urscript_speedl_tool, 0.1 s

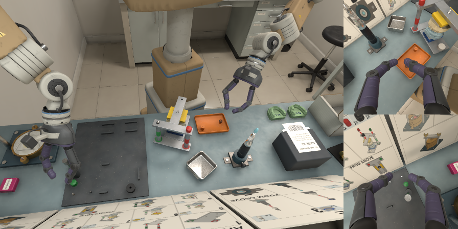R -272 519 208, -6 81 -58, -94 15 30, 34, tips 0 -26 146, 0 25 147. L 228 527 464, -39 74 -55, -81 1 58, 12, tips 0 15 146, 0 -14 147. Base. Camera 630, 3 78 63, 100 -4 0

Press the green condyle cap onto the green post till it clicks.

speedl(in_tool([-0.111, 0.028, 0.070, -0.14, 0.11, -0.37]), a=5) # right
rq_move(187) # right
set_thumb([0.000, 0.000, 0.000]) # right
set_index([0.000, 0.000, 0.000]) # right
speedl(in_tool([0.000, 0.000, 0.000, 0.00, 0.00, 0.00]), a=5) # left
rq_move(230) # left
set_thumb([0.000, 0.000, 0.000]) # left
set_index([0.000, 0.000, 0.000]) # left
set_base([0.000, 0.000, 0.00])
